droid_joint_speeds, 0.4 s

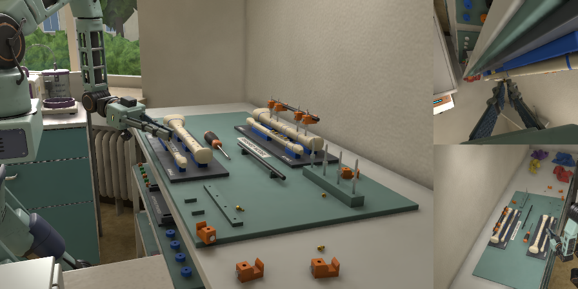R joints -54 58 2 119 -70 81 -2, 400 84 79, 56 -81 -21, 82 57 0, 9. Torso joints 349. Base. Camera 190 -914 357, 32 90 -29, 94 -34 0

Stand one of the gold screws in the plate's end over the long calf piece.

[0.01, 0.00, -0.01, 0.00, -0.01, 0.00, 0.00, 0.94, 0.000, 0.000, 0.000, 0.000]
